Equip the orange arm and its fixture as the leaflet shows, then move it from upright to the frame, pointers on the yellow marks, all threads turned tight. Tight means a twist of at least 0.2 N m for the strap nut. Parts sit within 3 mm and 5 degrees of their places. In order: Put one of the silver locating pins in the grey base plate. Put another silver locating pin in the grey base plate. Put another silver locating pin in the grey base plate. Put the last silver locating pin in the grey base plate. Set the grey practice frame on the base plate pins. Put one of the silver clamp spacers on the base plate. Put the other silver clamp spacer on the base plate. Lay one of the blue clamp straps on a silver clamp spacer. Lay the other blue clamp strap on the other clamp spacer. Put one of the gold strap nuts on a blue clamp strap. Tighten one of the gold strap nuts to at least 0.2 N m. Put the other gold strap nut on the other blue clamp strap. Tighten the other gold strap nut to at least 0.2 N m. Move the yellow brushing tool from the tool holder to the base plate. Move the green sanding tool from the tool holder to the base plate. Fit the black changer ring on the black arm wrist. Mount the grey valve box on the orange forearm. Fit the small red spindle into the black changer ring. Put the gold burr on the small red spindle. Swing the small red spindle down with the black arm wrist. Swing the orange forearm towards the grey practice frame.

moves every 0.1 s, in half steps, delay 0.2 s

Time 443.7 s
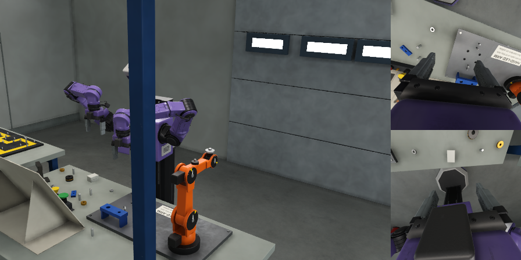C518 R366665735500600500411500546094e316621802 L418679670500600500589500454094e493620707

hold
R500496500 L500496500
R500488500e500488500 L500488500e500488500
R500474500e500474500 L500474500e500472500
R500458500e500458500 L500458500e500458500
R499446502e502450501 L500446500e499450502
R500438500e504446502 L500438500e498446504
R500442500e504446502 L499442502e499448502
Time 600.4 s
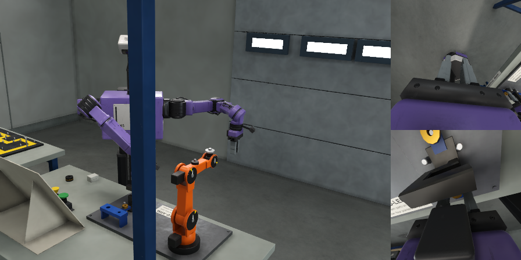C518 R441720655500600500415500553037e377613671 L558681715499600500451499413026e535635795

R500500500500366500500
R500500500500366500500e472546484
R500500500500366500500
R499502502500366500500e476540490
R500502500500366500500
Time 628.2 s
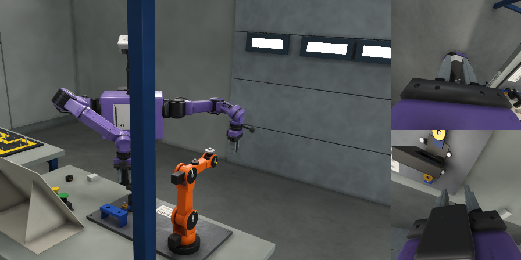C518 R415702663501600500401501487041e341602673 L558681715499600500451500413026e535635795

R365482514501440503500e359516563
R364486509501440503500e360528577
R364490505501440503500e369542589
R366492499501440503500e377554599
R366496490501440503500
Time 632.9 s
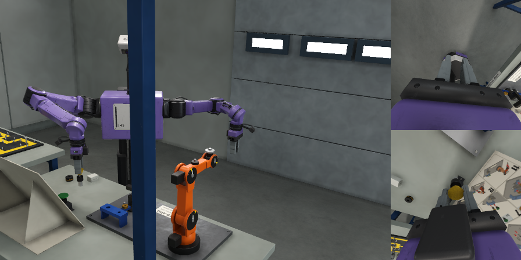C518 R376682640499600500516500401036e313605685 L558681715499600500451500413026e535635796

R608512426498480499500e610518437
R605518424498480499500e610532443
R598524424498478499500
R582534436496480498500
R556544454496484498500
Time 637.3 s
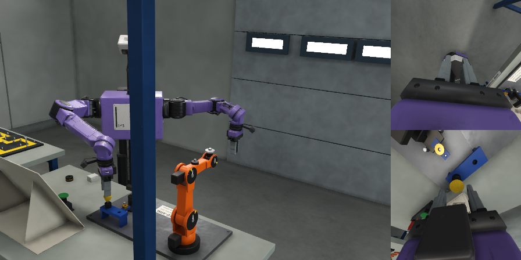C518 R407692616499600500542500409052e345616668 L558681715499600500451500413026e535635795

R380506555503456499500e381510548
R381522553502454501500e387524553
R383532554502454501500e393532560
R385540554502456501500
R387548553502456501500
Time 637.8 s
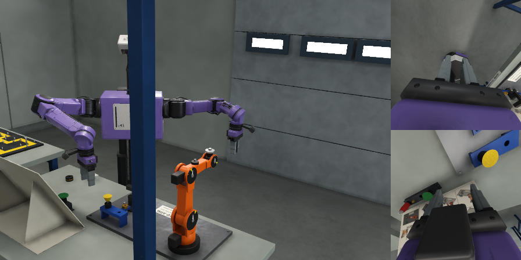C518 R380689628501600499569499427068e314615681 L558681715499600500451500413026e535635795

R390556552502456501500
R398566549502454501500
R412570542502458501500
R437566528502464501500
R463556517501474503500
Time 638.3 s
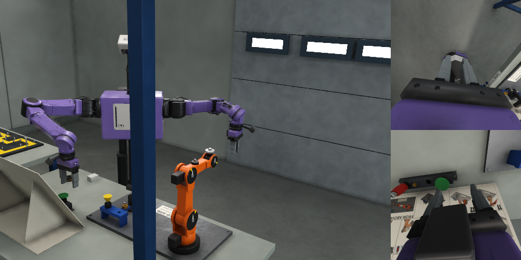C518 R356700639501600500589499455068e296624697 L558681715499600500451500413026e535635796

R484534507
hold
R500502500500500500500
hold
hold
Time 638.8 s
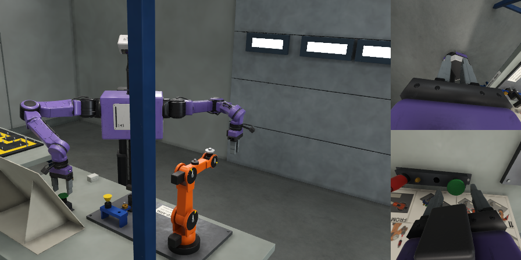C518 R350710642500600501595501469068e295626699 L558681715499600500451500413026e535635796

hold
hold
R500514500
R500528500498500499500
R500536500e502518494
R498530499
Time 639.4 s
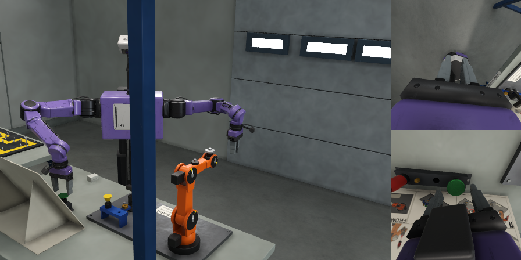C518 R350712643500600501595500469068e295627698 L558681715499600500451500413026e535635796

R500518500
hold
hold
hold
R500500500500500500460
R498500499500500500460
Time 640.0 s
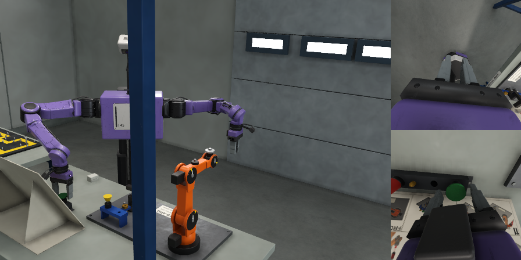C518 R350716642500600500595500469068e295629698 L558681715499600500451500413026e535635796

R500500500500500500460
R499500502500500500490
R500482500500500500490
R500450500500500500490
R508414497500498500500
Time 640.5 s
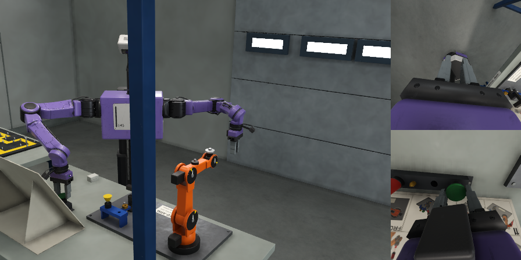C518 R349715642500600500595500469046e295629698 L558681715499600500451500413026e535635796

R524394495500494500500
R547392487500490500500
R568400476500486500500
R585414466502484501500e550458442
R595426459502482501500e561462434
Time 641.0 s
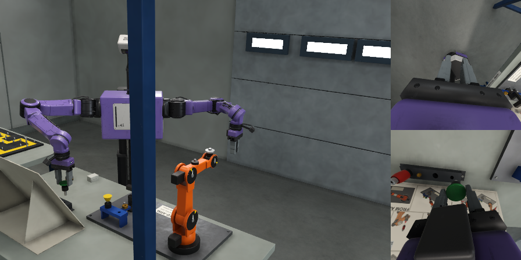C518 R356694640500600499597499474046e296621697 L558681715499600500451500413026e535635796

R601436455500482500500
R604444452500480500500
R607454449498480499500
R608462447498480499500
R610472443498482499500e602492442
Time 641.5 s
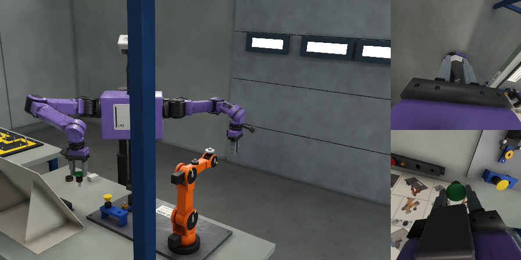C518 R378680630500600501599500488046e314613682 L558681715499600500451500413026e535635796

R610480442498482499500e606504446
R610492442499482497500
R610502442499482497500
R609516441498482499500
R604532441498482499500
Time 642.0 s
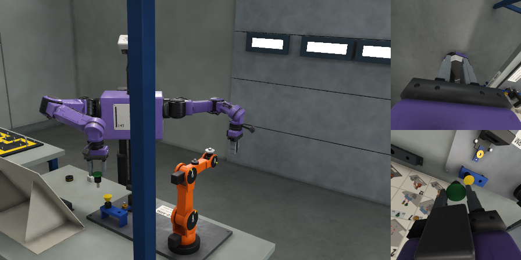C518 R401676619500600501600500501046e333612672 L558681715499600500451500413026e535635796

R593556447498482499500
R575578455496482498500
R550588468496484498500
R525582482496486498500
R507560492498490499500e517540501
